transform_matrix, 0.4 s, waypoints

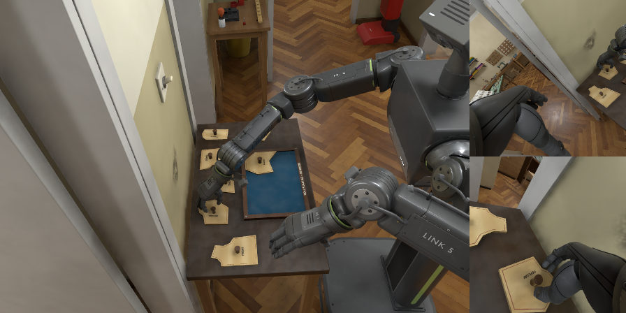R 653 17 844, 0 0 -100, 87 50 0, 34, tips 12 16 105, 20 62 106, 5 63 105, -8 33 55, -18 33 50. L 414 339 1175, 0 0 -100, -100 0 0, 81, tips 13 10 103, 18 -89 104, 3 -90 105, -11 -90 102, -24 -88 86. Base. Camera 484 696 1806, 8 -68 -73, -100 -5 -6
right matrix: -0.500 0.866 0.003 0.653 0.866 0.500 -0.002 0.017 -0.003 0.001 -1.000 0.844; gripper: 0.034; thumb: 0.012 0.016 0.105; index: 0.020 0.062 0.106; middle: 0.005 0.063 0.105; ring: -0.008 0.033 0.055; little: -0.018 0.033 0.050
left matrix: 0.000 -1.000 -0.003 0.414 -1.000 0.000 -0.001 0.339 0.001 0.003 -1.000 1.175; gripper: 0.081; thumb: 0.013 0.010 0.103; index: 0.018 -0.089 0.104; middle: 0.003 -0.090 0.105; ring: -0.011 -0.090 0.102; little: -0.024 -0.088 0.086
base: 0.000 0.000 0.000

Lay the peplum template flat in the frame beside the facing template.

right matrix: -0.500 0.866 0.003 0.653 0.866 0.500 -0.002 0.018 -0.004 0.002 -1.000 0.821; gripper: 0.014; thumb: 0.012 0.026 0.105; index: 0.020 0.050 0.106; middle: 0.005 0.054 0.105; little: -0.018 0.033 0.049
left matrix: 0.001 -1.000 -0.002 0.413 -1.000 -0.001 -0.001 0.338 0.001 0.002 -1.000 1.175
